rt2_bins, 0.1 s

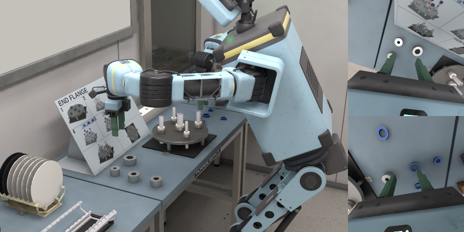R 331 -313 66, 0 2 -100, -17 -99 -1, 54. L 517 258 165, 0 0 -100, -1 -100 0, 53. Base. Camera -121 1867 908, 24 -90 -37, -97 -26 -1

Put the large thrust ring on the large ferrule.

0 126 122 123 128 128 128 131 128 128 128 128 128 128 132 128 128 128
